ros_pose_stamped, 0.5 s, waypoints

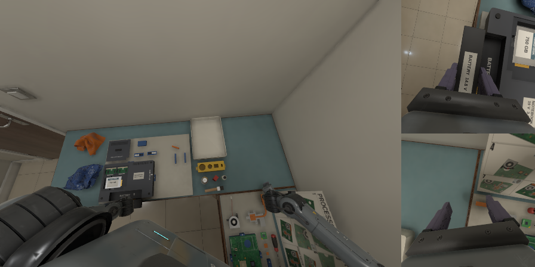R 367 -345 178, 35 -31 -88, -64 -77 1, 80. L -78 415 64, -25 43 -87, 86 51 0, 49. Base. Head 25 68. Camera 212 24 1014, 34 16 -93, 42 -91 0
right_pose: {position: {x: 0.3674, y: -0.3451, z: 0.1778}, orientation: {x: 0.912, y: -0.331, z: 0.224, w: 0.087}}
right_gripper: {position: 0.0800}
left_pose: {position: {x: -0.0779, y: 0.4146, z: 0.0641}, orientation: {x: -0.480, y: -0.839, z: -0.128, w: 0.223}}
left_gripper: {position: 0.0494}
base: {forward: 0.0000, left: 0.0000, turn_left: 0.000}
head: {pan: 0.437, tilt: 1.186}

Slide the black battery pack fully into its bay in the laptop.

right_pose: {position: {x: 0.3672, y: -0.3449, z: 0.1777}, orientation: {x: 0.912, y: -0.331, z: 0.224, w: 0.087}}
left_pose: {position: {x: -0.0788, y: 0.4160, z: 0.0562}, orientation: {x: -0.482, y: -0.838, z: -0.122, w: 0.227}}
left_gripper: {position: 0.0402}
base: {forward: -0.0001, left: 0.0002, turn_left: 0.000}
